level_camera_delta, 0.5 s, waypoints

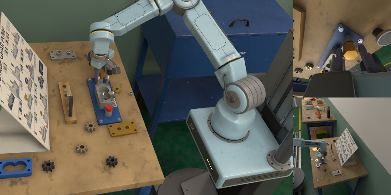R -16 1007 1122, 1 100 -1, 49 0 87, 38. Camera 1071, 12 69 71, 98 -17 0

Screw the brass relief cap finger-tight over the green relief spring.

R518500501500382500500
